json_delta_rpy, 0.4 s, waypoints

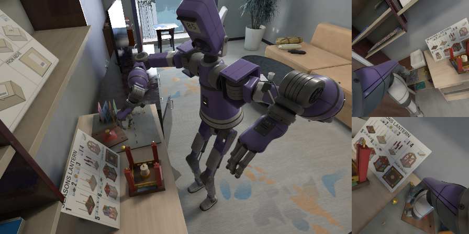R 478 -183 152, 0 0 -100, 100 -4 0, 14, tips 15 32 125, 23 61 126, 6 61 126, -10 40 66. L 300 500 463, 0 0 -100, -100 0 0, 96, tips 15 12 123, 21 -106 124, 4 -106 125, -13 -107 122. Base. Camera 626 695 893, -37 -68 -63, -86 51 -4

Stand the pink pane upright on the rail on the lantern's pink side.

{"right": {"position": {"x": 37.3, "y": -140.4, "z": 25.8}, "rotation": {"roll": 0.2, "pitch": 0.0, "yaw": -4.7}, "thumb": {"thumb_x": 0.0, "thumb_y": -0.2, "thumb_z": 0.0}, "index": {"index_x": 0.0, "index_y": -0.1, "index_z": 0.0}, "ring": {"ring_x": 0.0, "ring_y": 0.0, "ring_z": 0.1}}, "left": {"position": {"x": 0.1, "y": 0.2, "z": -0.1}}, "base": {"forward": 0.0, "left": 0.2, "turn_left": 0.0}}
